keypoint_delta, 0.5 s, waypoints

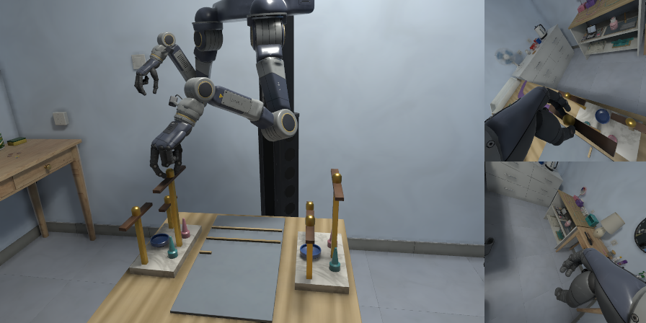R -419 211 1530, 0 100 1, -84 0 -54, 30, tips 15 24 125, 24 70 126, 7 69 125, -10 40 66, -21 39 59. L -219 340 891, -1 100 0, 75 0 66, 28, tips 15 -25 125, 24 -68 125, 6 -68 126, -10 -41 65, -21 -39 59. Base. Camera 605, -2 34 94, 100 5 0

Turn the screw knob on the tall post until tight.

R499500500497500497505500502i500500500m500500500r500500500l499500500 L499501500465500521540500479t500500500i500500500m500499500r500500500l500500500 B500500500
